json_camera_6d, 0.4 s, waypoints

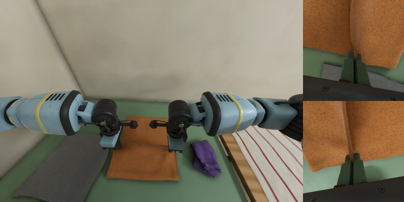R 86 209 445, -1 80 60, 5 -60 80, 3. L -150 203 454, 0 79 61, -6 61 -79, 3. Base. Head 0 38. Camera 1323, 0 -79 -62
{"right": {"position": [0.086, 0.209, 0.445], "rotation": [-0.998, -0.039, 0.039, 0.054, -0.598, 0.799], "gripper": 0.003}, "left": {"position": [-0.150, 0.203, 0.454], "rotation": [0.998, 0.038, -0.045, -0.059, 0.609, -0.791], "gripper": 0.003}, "base": [0.000, 0.000, 0.000], "head": [0.002, 0.665]}

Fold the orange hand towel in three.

{"right": {"position": [0.086, 0.219, 0.468], "rotation": [-0.998, -0.040, 0.038, 0.055, -0.608, 0.792], "gripper": 0.045}, "left": {"position": [-0.149, 0.212, 0.476], "rotation": [0.998, 0.038, -0.045, -0.059, 0.611, -0.789], "gripper": 0.045}, "base": [0.000, 0.000, 0.000], "head": [0.002, 0.664]}
